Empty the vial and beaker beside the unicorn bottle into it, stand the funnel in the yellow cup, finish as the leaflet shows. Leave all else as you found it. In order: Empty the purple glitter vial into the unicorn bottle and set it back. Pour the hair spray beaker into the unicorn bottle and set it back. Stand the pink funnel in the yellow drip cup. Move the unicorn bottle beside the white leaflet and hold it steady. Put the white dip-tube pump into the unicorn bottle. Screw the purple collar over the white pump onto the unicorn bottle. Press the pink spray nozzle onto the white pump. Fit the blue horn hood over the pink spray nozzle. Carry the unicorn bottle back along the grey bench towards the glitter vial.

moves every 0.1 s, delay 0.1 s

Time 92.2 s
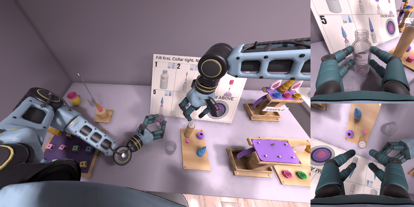C552 R536602313500600500404500471030t519477631i519523631m481523631r481477632e590521265 L505632320567515572573500432033t519524630i519474631m481474631r481525631e410580304 E517552

R501517499500500499500
R501525499
R500528499
R501527499e496508508
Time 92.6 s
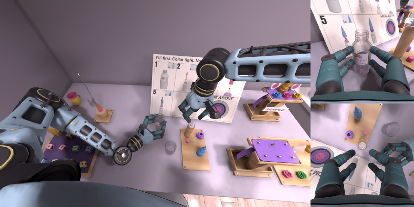C552 R536606313500600500404500471030t519477631i519523631m481523631r481477632e590522267 L505632320567515572573500432033t519524630i519474631m481474631r481525631e410580304 E517552

R500523498
R501515498
hold
hold
